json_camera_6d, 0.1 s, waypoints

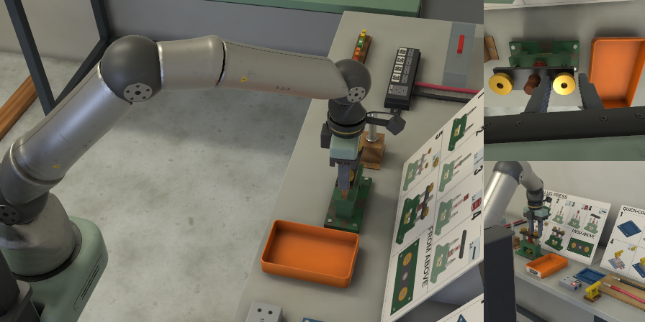R 196 25 1378, 8 71 70, -22 70 -68, 38. Base. Camera 1132, -8 -71 -70
{"arm": {"position": [0.196, 0.025, 1.378], "rotation": [0.972, 0.099, -0.212, -0.220, 0.699, -0.681], "gripper": 0.038}, "base": [0.000, 0.000, 0.000]}

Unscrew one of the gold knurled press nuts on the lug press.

{"arm": {"position": [0.196, 0.026, 1.379], "rotation": [0.618, 0.516, -0.594, -0.782, 0.480, -0.397], "gripper": 0.038}, "base": [0.000, 0.000, 0.000]}
